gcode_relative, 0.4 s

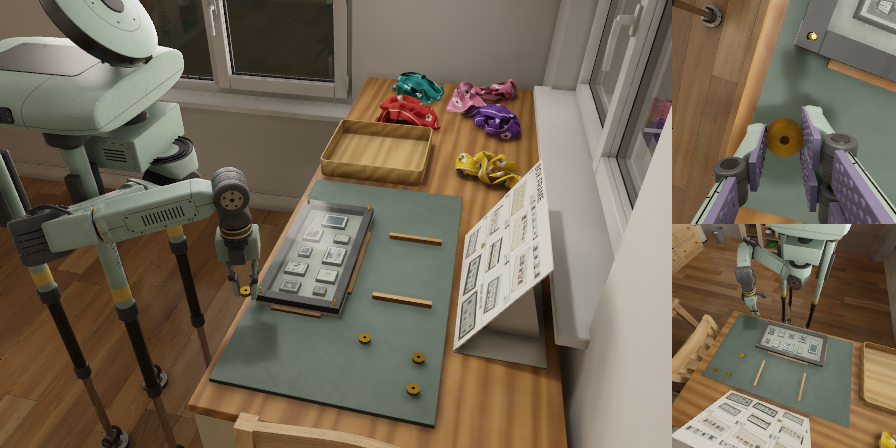R 486 -198 123, 0 0 -100, 94 33 0, 23. Base. Camera 909 -988 922, -22 78 -59, 97 26 -2

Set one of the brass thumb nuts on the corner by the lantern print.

G91 G1 X0.3 Y36.5 Z0.8 A-0.1 B0.2 C44.8 S13.6
